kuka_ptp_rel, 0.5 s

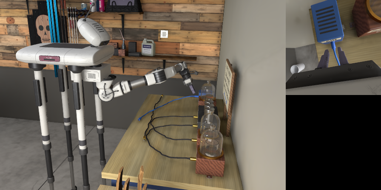R joints -13 107 -101 63 -96 81 77, 800 453 79, 46 1 -89, 1 -100 -1, 28. Torso joints 544. Base. Camera 822 -1597 728, -20 93 -32, 98 21 1

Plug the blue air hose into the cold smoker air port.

PTP_REL {A1 0.19, A2 1.22, A3 0.77, A4 0.93, A5 0.69, A6 1.19, A7 0.43}
